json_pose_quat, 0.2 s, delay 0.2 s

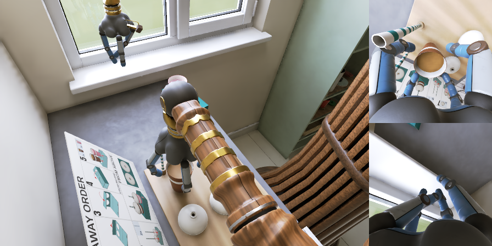R 843 -376 1070, 0 0 -100, 97 24 0, 0, tips 0 27 160, 32 5 189, -1 35 190, -32 3 189. L 619 117 974, 0 0 -100, -98 -19 0, 110, tips 0 64 179, 64 0 179, 0 -65 179, -64 0 178. Base. Camera 630 488 1585, -4 -67 -74, -100 5 1
{"right": {"position": [0.843, -0.376, 1.070], "rotation": [0.001, 0.615, 0.788, 0.000], "gripper": 0.000, "thumb": [0.000, 0.027, 0.160], "index": [0.032, 0.005, 0.189], "middle": [-0.001, 0.035, 0.190], "ring": [-0.032, 0.003, 0.189]}, "left": {"position": [0.619, 0.117, 0.974], "rotation": [0.001, 0.773, -0.635, -0.001], "gripper": 0.110, "thumb": [0.000, 0.064, 0.179], "index": [0.064, 0.000, 0.179], "middle": [0.000, -0.065, 0.179], "ring": [-0.064, 0.000, 0.178]}, "base": [0.000, 0.000, 0.000]}

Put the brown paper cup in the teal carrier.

{"right": {"thumb": [0.000, 0.029, 0.159], "middle": [-0.001, 0.033, 0.189], "ring": [-0.032, 0.004, 0.190]}, "left": {"position": [0.619, 0.117, 0.967], "rotation": [-0.002, 0.773, -0.635, 0.000], "thumb": [0.000, 0.065, 0.179], "ring": [-0.065, 0.000, 0.178]}}
